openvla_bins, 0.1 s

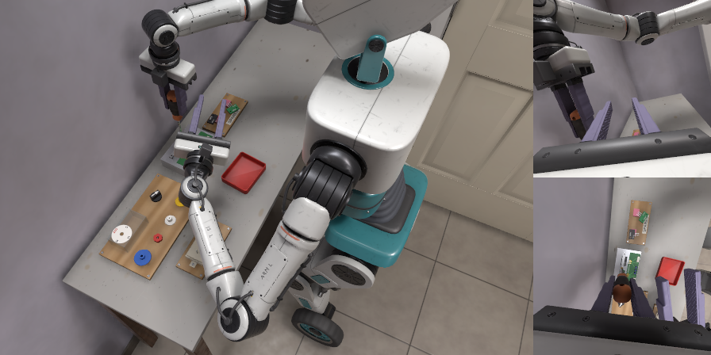R -240 -188 1176, -4 51 86, 88 42 -21, 33. L -140 -191 1144, 11 -87 49, 98 18 11, 46. Base. Camera 1887, -1 -53 -85

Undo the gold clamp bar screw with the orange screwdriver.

128 130 130 127 126 122 1 128 128 128 128 128 128 93 128 128 128
